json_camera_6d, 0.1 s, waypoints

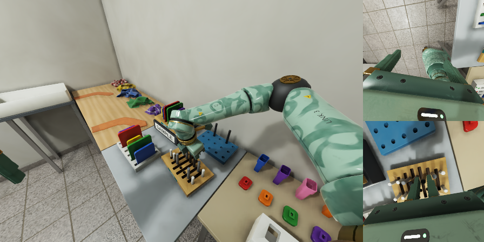R 56 144 519, 26 67 69, 57 47 -68, 18. L -411 132 242, 0 82 57, 93 -22 31, 110. Base. Head -22 35. Camera 531, 0 -82 -58
{"right": {"position": [0.056, 0.144, 0.519], "rotation": [0.780, -0.570, 0.257, 0.566, 0.470, -0.677], "gripper": 0.018}, "left": {"position": [-0.411, 0.132, 0.242], "rotation": [-0.379, -0.527, 0.761, 0.925, -0.215, 0.312], "gripper": 0.110}, "base": [0.000, 0.000, 0.000], "head": [-0.389, 0.615]}

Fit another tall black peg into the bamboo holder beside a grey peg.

{"right": {"position": [0.056, 0.144, 0.519], "rotation": [0.781, -0.569, 0.257, 0.567, 0.473, -0.674], "gripper": 0.018}, "left": {"position": [-0.411, 0.133, 0.241], "rotation": [-0.380, -0.534, 0.755, 0.925, -0.219, 0.310], "gripper": 0.110}, "base": [0.000, 0.001, 0.000], "head": [-0.391, 0.615]}
